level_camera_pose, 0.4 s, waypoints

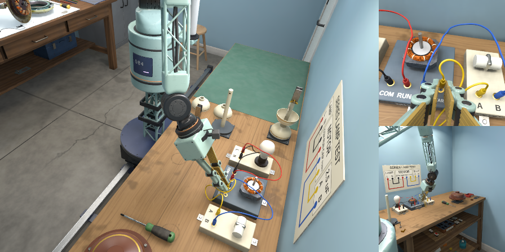R 190 752 564, 55 80 -24, -41 1 -91, 11. Base. Camera 840, 6 66 75, 100 -10 0
R547688391555580476459501409011 B500500500

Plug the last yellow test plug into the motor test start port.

R547691391555580476459500409000
